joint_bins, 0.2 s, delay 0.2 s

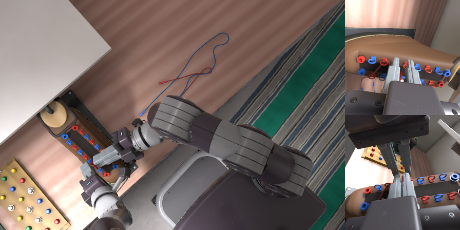R joints -20 49 24 109 -50 -77 -48, 419 127 1022, 33 91 -25, 71 -6 70, 6. L joints -3 4 52 120 -3 -42 91, 425 167 1019, 70 -8 -71, 70 -6 71, 15. Torso joints 803. Base. Camera 258 -5 2266, 8 -9 -99, -73 -69 0

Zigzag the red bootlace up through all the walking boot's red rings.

123 121 127 133 146 140 125 0 142 137 121 123 92 127 146 41 128 128 128 128
